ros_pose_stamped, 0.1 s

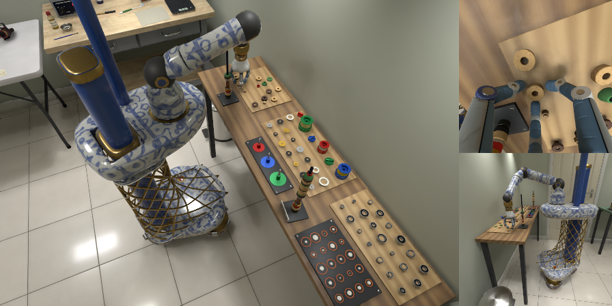R 517 97 803, -1 0 -100, 43 -90 -1, 39, tips 0 -28 146, 23 14 146, -24 14 147. Base. Camera -251 -774 1760, 37 46 -81, 77 -63 -1
pose: {position: {x: 0.5170, y: 0.0974, z: 0.8028}, orientation: {x: -0.975, y: -0.223, z: 0.005, w: 0.003}}
gripper: {position: 0.0389}
thumb: {thumb_x: 0.0000, thumb_y: -0.0276, thumb_z: 0.1463}
index: {index_x: 0.0234, index_y: 0.0136, index_z: 0.1463}
middle: {middle_x: -0.0241, middle_y: 0.0137, middle_z: 0.1466}
base: {forward: 0.0000, left: 0.0000, turn_left: 0.000}

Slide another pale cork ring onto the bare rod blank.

pose: {position: {x: 0.5170, y: 0.0973, z: 0.8031}, orientation: {x: -0.975, y: -0.222, z: 0.005, w: 0.004}}
gripper: {position: 0.0182}
thumb: {thumb_x: 0.0000, thumb_y: -0.0168, thumb_z: 0.1463}
index: {index_x: 0.0138, index_y: 0.0080, index_z: 0.1463}
middle: {middle_x: -0.0134, middle_y: 0.0080, middle_z: 0.1466}
